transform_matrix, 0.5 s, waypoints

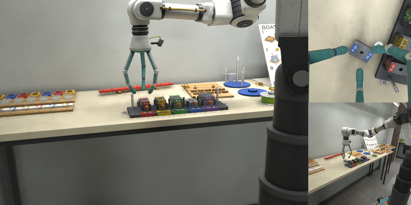R 530 -356 56, 0 0 -100, -31 95 0, 52, tips 0 -33 200, 28 16 200, -28 16 200. Base. Camera 25 737 342, 37 -89 -27, -92 -38 -3
matrix: -0.951 -0.309 0.001 0.530 -0.309 0.951 0.004 -0.356 -0.002 0.003 -1.000 0.056; gripper: 0.052; thumb: 0.000 -0.033 0.200; index: 0.028 0.016 0.200; middle: -0.028 0.016 0.200
base: 0.000 0.000 0.000

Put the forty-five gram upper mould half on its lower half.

matrix: -0.953 -0.305 0.002 0.531 -0.305 0.952 0.005 -0.357 -0.003 0.004 -1.000 0.016; middle: -0.027 0.016 0.200
